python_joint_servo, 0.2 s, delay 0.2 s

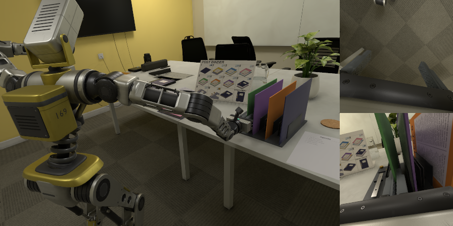R joints 1 77 -43 70 -67 -45 -16, 443 -689 94, 86 -51 -1, -51 -86 0, 4. L joints -22 124 29 116 119 -79 38, 364 301 274, 0 0 -100, 0 100 0, 110. Torso joints 369. Base. Camera -517 -634 548, 86 32 -40, 31 -95 -10
right.servo_j([0.023, 1.351, -0.756, 1.229, -1.161, -0.789, -0.281])
right.gripper.move(0.004)
left.servo_j([-0.379, 2.157, 0.505, 2.033, 2.084, -1.385, 0.671])
left.gripper.move(0.110)
torso.move(0.369)
base.move(0.000, 0.000, 0.000)

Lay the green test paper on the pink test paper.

right.servo_j([-0.049, 1.695, -0.808, 1.526, -0.898, -0.882, -0.287])
right.gripper.move(0.000)
left.servo_j([-0.377, 2.157, 0.504, 2.033, 2.085, -1.386, 0.670])
